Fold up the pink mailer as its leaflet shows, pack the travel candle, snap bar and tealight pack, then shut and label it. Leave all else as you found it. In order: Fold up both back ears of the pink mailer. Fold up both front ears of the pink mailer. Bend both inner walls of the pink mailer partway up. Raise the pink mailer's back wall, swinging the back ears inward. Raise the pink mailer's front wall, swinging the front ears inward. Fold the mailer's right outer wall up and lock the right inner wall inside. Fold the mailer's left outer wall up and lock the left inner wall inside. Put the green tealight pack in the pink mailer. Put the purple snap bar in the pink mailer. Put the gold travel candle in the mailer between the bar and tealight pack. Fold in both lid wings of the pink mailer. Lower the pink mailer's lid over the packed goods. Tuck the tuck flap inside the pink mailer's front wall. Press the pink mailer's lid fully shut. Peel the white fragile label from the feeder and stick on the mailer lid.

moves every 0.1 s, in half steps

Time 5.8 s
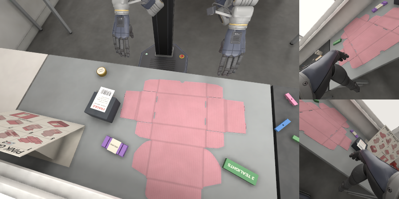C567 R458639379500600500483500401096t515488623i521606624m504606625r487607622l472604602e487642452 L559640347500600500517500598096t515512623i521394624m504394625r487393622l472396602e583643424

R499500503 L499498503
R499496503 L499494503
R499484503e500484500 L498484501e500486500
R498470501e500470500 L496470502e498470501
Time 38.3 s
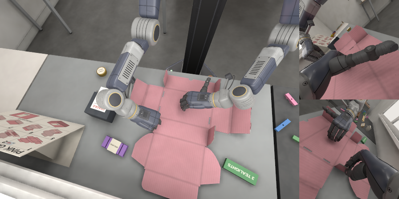C567 R484655288499600496596500473000t515538624i524550625m507551625r490540564l479539558e483606363 L525669311473596500593526473041t622497533i523440624m505442625r488441622l474438609e613621356

R512490530472500506500t504528486r500500497l501501497 Li500499501m499499501
R511490539463500511500t504528487i495486494r500500497 Li497505500m498499501
R514490549455498512500r500500497l500500498 Li497506500m498500502
R516494554449498513500r500500497l500500498 Li497506500m499499502
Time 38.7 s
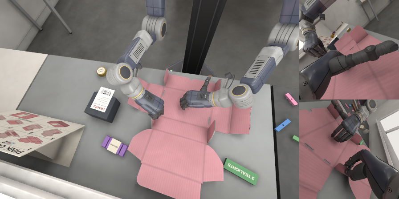C567 R486652296491594466596500473000t516538624i527550625m508550624r490540561l479540555e490620382 L525669312473596501593526473040t622497533i521442625m503443625r488441622l474438609e613621357

R516500559445500515500 Li497506499m500498502
R515508557447500514500t503529486r500501497l500501498 Li498505500m502497502
R515516551453498513500 Li500502500m502496501
R513524547467498511500 Li502499500m503495500
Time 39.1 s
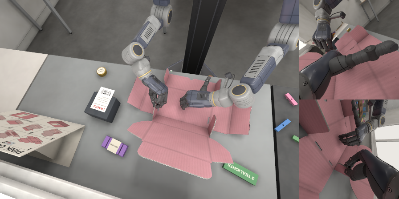C567 R489653306482573434596500473000t516538624i527550625m508550624r490541558l478541553e498628410 L525668312473596500593526473040t622497533i519444625m505440626r488441622l474438609e613621357

R512528545485500505500t504529486i492486493r500501499l500501498 Li503497500m502496499
R510536541 Li503495500m500500499
R510542535 Li504495501m498503500
R507536525t506530486m497490495r499501499 Li503495501m498503500
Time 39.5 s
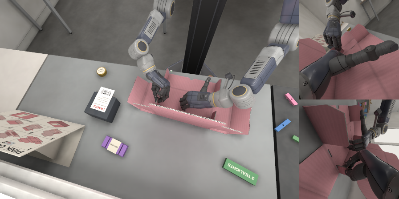C567 R491659313481569431596500473000t514537624i527549625m508549623r490541557l478542551e501627423 L525669311473596500593526473042t622497533i523440625m505440626r488441622l474438609e613621356

R503524512 L503522505i501498502m499503500
Li498504500m499504499
Li497506500m499505499
Li497506500m499505499
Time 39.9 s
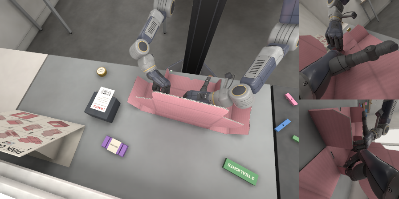C567 R492660314481569431596500473000t514537624i527549625m508549623r490542556l478542551e502627425 L525669312473596500593526473039t622497533i521442625m503444625r488441622l474438609e613621356

Rt508531485i492486493m497491496r500501500 L514498498505504497500i497506499m500501500
L530466493518508501500m501498501
L553454482527506512500i500504499m501497501
L581468471531502519500i502498500
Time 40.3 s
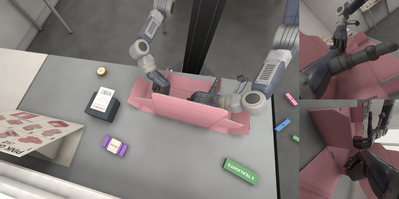C567 R492660314481570431596500473000t513537624i526549625m503549623r490543556l478542551e502627425 L533663309468593516590535474038t622497532i519447625m504443625r488441622l474438609e615619353

L579504475526498523500i502496501m500498500
L553540482519496526500i501496501
Rt510531485i493485492 L519544493511498519500
L494524501
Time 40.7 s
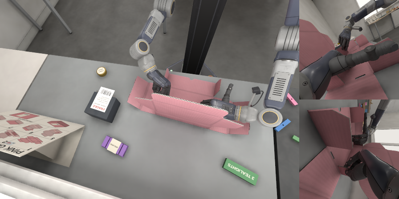C567 R492660314481570431596500473000t513537624i524549625m503549623r490543556l478542551e502627425 L542668306454585527583552481040t622497532i521443626m504442625r488441622l474438609e615618351

L486516504
L489526505499500494500
R497508499 L494526505
hold
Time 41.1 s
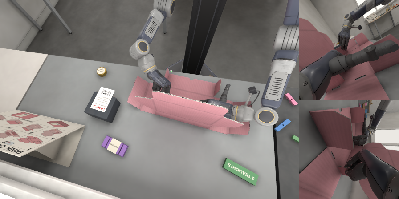C567 R492660315481570431596500473000t513537624i523549625m503549624r490543556l478542551e502627424 L540669306455586524584550479041t622497532i521442626m504441624r488441622l474438609e614618350

Lm500501502
Lm500503502
Rt509528488i496486493 Lm500505501
Rt505513495i498493497m502495498 Lm499506501
Rt500499500i499500500m500501500
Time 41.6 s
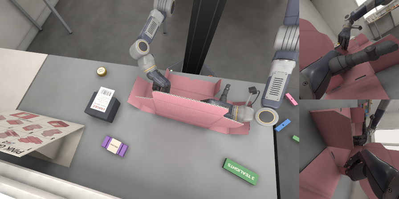C567 R492660314481570431596500473000t513536624i524549625m504549624r490543556l478542551e502627424 L540669307454585524584551479040t622497532i521442626m504443625r488441622l474438609e614618351

Rt500499500i498502500m499502500
R498504496t500498500i500504500m498503500 L499526503m500503501
Rt501497499i500505500m499504500 Lm500502501
R498502496t502491500i500513500m500511501r500498502l500499501 Lm500500501
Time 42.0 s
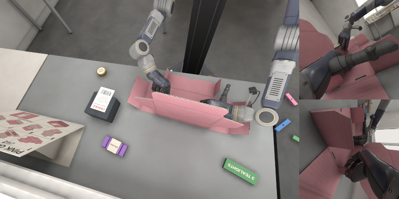C567 R492661315481570432596500473006t513533623i523554625m502554624r490543556l478542551e502627424 L540669307454585525583551479040t622498532i521442626m504443625r488441622l474438609e614618350

Rt502490500i500514500m501514501r500499504l501498505 Lm501499502
Rt501494500i500512500m502512501r500497505l500499504 Lm501499502
Rt501498501m502507501r500499506l500499503 Lm500498502
Rm503503501l500500502 Lm499498502
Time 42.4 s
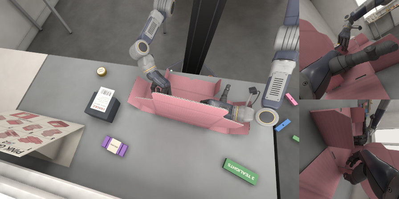C567 R492661314481570432596500473028t515525624i523568625m504568625r490540563l478540555e502627424 L540669306454586524584551479041t622498532i521442626m505441625r488441622l474438609e614618350

Rr500501503 Lm498498502
R499500498r500500502l501500502 Lm497499503
R499478498r500500502 Lm497500502
R499448498l500500502
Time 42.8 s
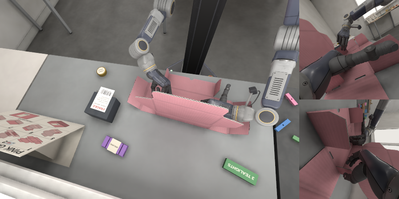C567 R492657314481570431596500473028t515525625i523568625m506568626r490540566l479540558e502627424 L540669307454585525584551479041t622498532i521442626m503441625r488441622l474438609e614618350

R500434504502500499500 Lm499501502
R501436513504500498500l500500501 Lm501501502
R507452534508502498500 Lm502502502
R514472559512502497500 Lm502502502
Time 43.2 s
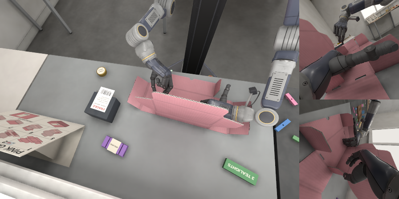C567 R493645320481573435596500473028t515525625i523568625m506568626r490540566l478540559e502627424 L540669306454585525583551479040t622498532i521442626m504442625r488441622l474438609e614618350

R519486579514502496500l501499501 Lm502502502
R521490587515502495500
R522492591517502494500 Lm500501501
R524492590517504494500 Lm498501500
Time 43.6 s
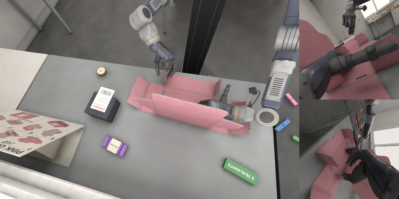C567 R498643340483581444596499471028t515525625i523568625m506568626r490540566l479539560e506623439 L540669306454585524584551479040t622498532i521442626m506442626r488441622l474438609e614618350

R519510575514504496500 Lm498500500
R514534553510502498500 Lm498500500
R506534528506500499500 Lm498500501
Lm498501501
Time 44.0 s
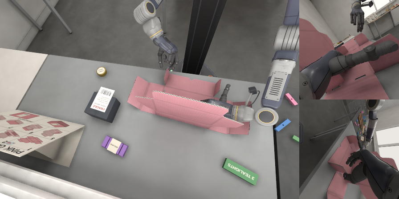C567 R501648351484584449595500469028t515525625i523568625m506568626r490540566l479539560e509617451 L540669307454586524584551479041t622498532i521442626m503441624r488441622l474438609e614618350

R499504498 Lm498502502
Lm500504501
Lm501505501
Lm502506501
R500502496 Lm502506501
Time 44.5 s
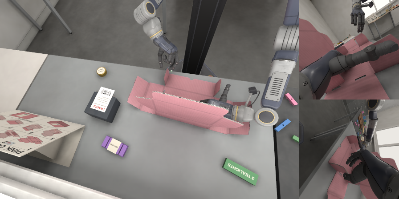C567 R501648351484584449595500470028t515525625i523568625m506568626r490540566l479539560e509617451 L540669306454585524583551479040t622498532i521442626m504442625r488441622l474438609e614618350

R499502494 Lm502505501
R499502494 Lm501504500
Lm499502500
Lm498501499
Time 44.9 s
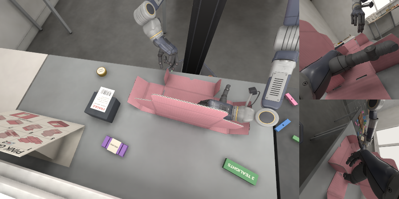C567 R501648350484585449595500470028t515525625i523568625m506568626r490540566l479539560e509618450 L540669306454585524584551479040t622498532i521442626m506443626r488441622l474438609e614618350

Lm498500499
Lm498500499
Lm498501501
Lm498502502
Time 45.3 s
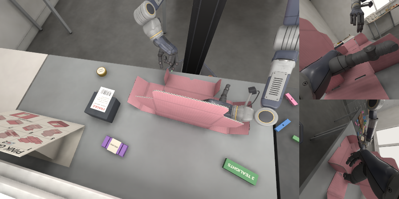C567 R501648350484584449595500470028t515525625i523568625m506568626r490540566l479539560e509618450 L540670307454586524584550479041t622498532i521442626m503441624r488441622l474438609e614618351

Rt500503500m501498500 Lm500506501
R499512498t500507500i500497501m501495500 Lm501507500
R499530498m500494500 Lm502507500
R502540499t500506500i500495500m500494500 Lm502507500
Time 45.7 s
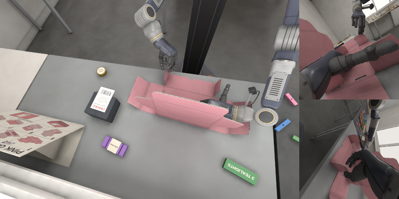C567 R501652350484584449595500469018t515531625i523566626m506563626r490540566l479539560e509617451 L540669306454585524584551479040t622498532i521442626m504442625r488441622l474438609e614618350

R502540499t500506500i500493500m500494500
R500528500t500506500i500494500m500494500 Lm501505501
R500512500t500506500i500494500m500494500 Lm500504501
Rt500506500i500493500m500494500 Lm499503501
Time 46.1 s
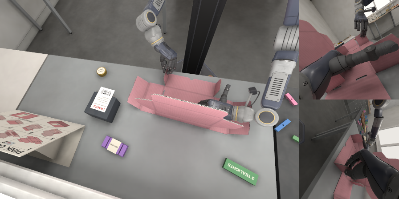C567 R502657351484584449595500470004t515538625i524558626m507555626r490540566l479539560e509616452 L540669306454585524584551479040t622498532i521442626m505443626r488441622l474438609e614618350

Rt500506499i500494499m500494499 Lm498502500
Rt500502499i500493499m500498499 Lm498501499
Rt501512496i499496498m499495497r500500499l500500499 Lm498501499
Rt502523491i498491496m499490495r500500497l500500498 Lm498501499
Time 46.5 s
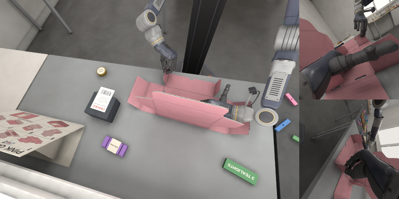C567 R502657351484584449595500470000t515540625i524554626m506553625r490540566l479539559e509616452 L540669306454585524584551479041t622498532i521442626m503441624r488441622l474438609e614618350

R498500496502500499500t504533484i496487493m499486492l501500497
R498490481517500494500i496486493r500500497 Lm500502502
R494478459538500487500i497485493m500485491r500500497l501501497 Lm502506501
R487474444552500484500r500500497 Lm503507501
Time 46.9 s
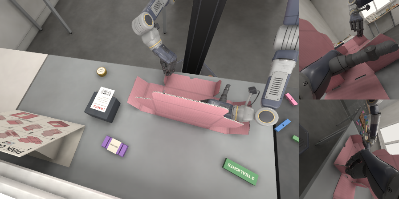C567 R501654346490593466595499470000t515541624i523553625m505553625r490540562l479539556e506622441 L540669306454586524584551479041t622498532i521442626m504441625r488441622l474438609e614618350

R482478438558500482500i498486494r500500497l500500498
R481482436558502482500i496487494r500500497l500500498 Lm502507500
R481486436556502483500 Lm500508499
R482496438549500486500t503530485r500501497l500501498 Lm499508498
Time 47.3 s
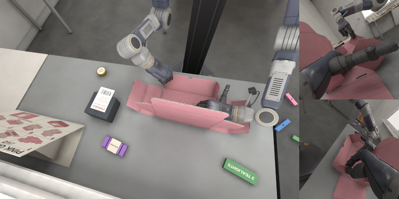C567 R498651335503600507595499470000t516542624i523553625m508554626r490540559l479540553e497627405 L540669305454586523584551479041t622498532i521442626m505441627r488441622l474438609e614618350

R482508442537500489500 Lm498508497
R484518448522502494500 Lm499508496
R486526451508502498500m496483491r500501499l500501499 Lm499508495
R487536458
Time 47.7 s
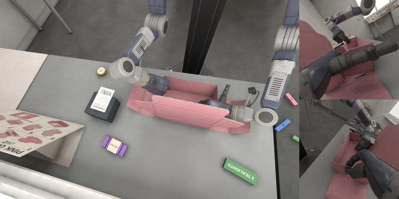C567 R495654325507597521595500470000t516542624i522553625m509555626r490541557l478541552e492623387 L539669306454585524584551479041t622498532i521442626m503441625r488441622l474438609e614618350

R488544464i498487495m496482489r499501499l500501499 Lm501510496
R492538477 Lm502510497
Lm502508499
R501514502 Lm502507500
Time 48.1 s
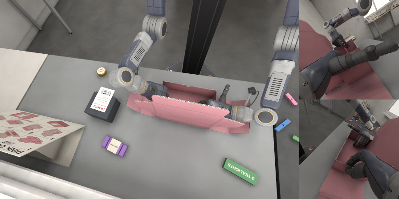C567 R493658321507597521595500469000t515542624i523553625m506555626r490542556l478542551e490621383 L539669306454586524584551479041t622498532i521442626m504441625r488441622l474438609e614618350

Lm502507500
Lm501507500
hold
Lm499507499
Lm498508498
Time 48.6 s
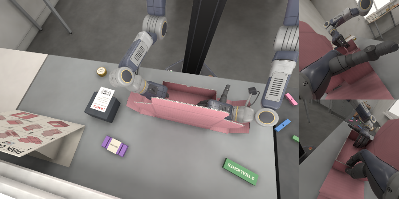C567 R493658321507598521595500469000t515542624i523553625m506555626r490542556l478542551e490621383 L540669306454586524584551479041t622498532i521442626m505441626r488441622l474438609e614618350

R501510502500498500500 L502526508502500499500
R498510501500496500500 L501528506489498514500m499509497
R497510499500494500500 L502530504480496527500m500509496
R497510497501494502500 L501530502475494531500e497512521
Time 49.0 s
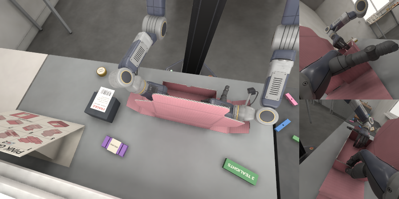C567 R493658321507597522596499472000t515542624i523554625m506555626r490542556l478542551e490620382 L539670306443580515576559475041t622498532i521442626m503442625r488441622l474438609e613620354

R497510497 L500526500479494525500i501499500
R497510497498498501500 L501524502487496510500i501500499m502506498
Rt503529486i498487494m499481488r500501500 Lm502499501
Lm502493504
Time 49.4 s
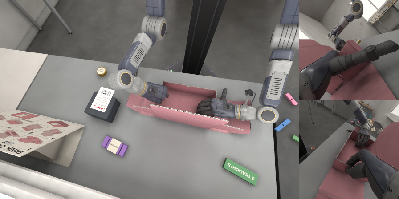C567 R493658321507597522597499474000t516543624i523554625m506555626r490542556l478542551e490620382 L539670304435576505571564470038t622498532i521442625m505447623r488441622l474438609e614620355

Lm502489505
Lm501486505
Li499500501m499493502
Li499501501m498503498
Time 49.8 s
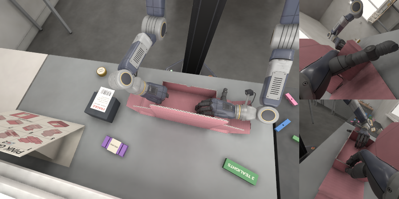C567 R493658320507597522597499474000t516543624i524554625m506555626r490543556l478542551e490620381 L539670304436576505572563471045t622498532i521442625m506434628r488441622l474438609e614621356

Rt501518493i498492497m499488494 Li499502500m498507497
R497508499t500503499i500499500m500498499 Li499502500m499506498
Rt500499500i500501500m500501500 Lm500503499
Rt500498500i500502500m501502500 Li500502499
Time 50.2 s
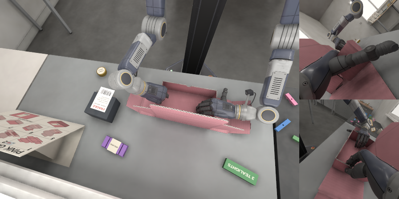C567 R493659320506597522597499474000t516541624i525556626m506556627r490543556l478542551e490620381 L539670304436576506572563471041t622498532i520442626m504441626r488441622l474438609e614621356

Rt500497499i500503499m500503499 Li502501499
Rt499493499i500505499m500505499r500499501l500499501 Li503499499
Rt499492500i500507500m500506499r500497503
Ri499505501m500504500r500498506l501498505 L500524513i501500499
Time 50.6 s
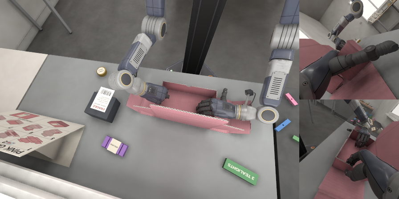C567 R492659320506597522597500474012t516535624i525562625m506562625r490541557l478541552e490620382 L539670304436576505572563470042t622498532i523441625m504441625r488441622l474438609e614621356

Ri499501501m500501500l501499504 Li499502500
Rr500500503l501498504 Li497503500
Rr500500502l500500504 Li497505500
Rr500500502 Li497505500
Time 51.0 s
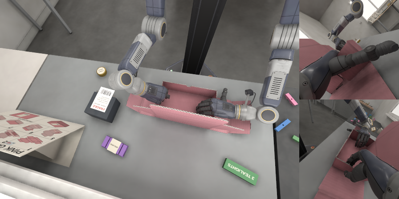C567 R492659320506597521597500474016t515532624i524563626m506563625r490540563l479539557e490620382 L539670304436576505572563470041t622498532i520442626m504441625r488441622l474438609e614621356

R501486502r500500502l500500502
R501454502r500500502 Li500504499
R490434502497504497500r500500502l501500501 L499524512499500507500i502499499
R468440508486512489500 Li503494500
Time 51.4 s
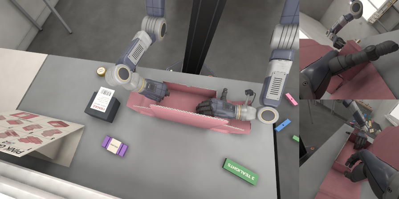C567 R491651321507598520596499473016t515532624i524563626m506563625r490540565l478539559e489620381 L539670304435576506572563470041t622498532i520442626m504441625r488441622l474438609e614621356

R445456515477520480500 Li504494500
R421470519469528472500 L500524513i504495500
R409478522465534468500 Li500502500
R407480523462536467500 Li498504500
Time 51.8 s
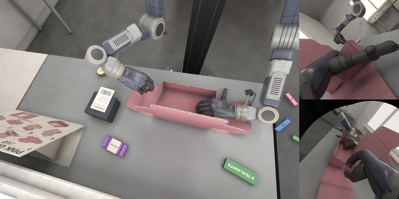C567 R476643324528596495586473457016t515532624i524563626m506563625r490540566l479539560e487622387 L539670304435576505572563470044t622498532i524437626m504441625r488441622l474438609e614621356

R423484520468530473500 Li497504500
R459492510483516486500
hold
Li500502499
